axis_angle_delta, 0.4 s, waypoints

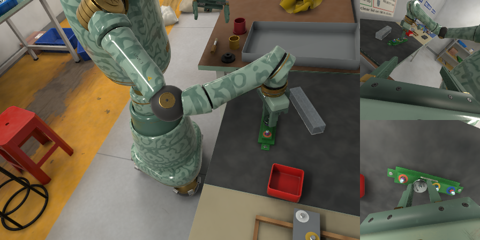R 509 -335 44, 0 1 -100, -28 96 1, 35. L 334 48 199, 7 -96 -28, -94 -15 31, 110. Base. Camera 398 -884 682, -20 64 -74, 98 10 -18

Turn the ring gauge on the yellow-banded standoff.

right position: 0.0 0.0 0.0; rotation: 0.00 0.00 1.00 31.0; gripper: 4.7
left position: 0.0 0.0 0.0
base: 0.0 0.0 0.0
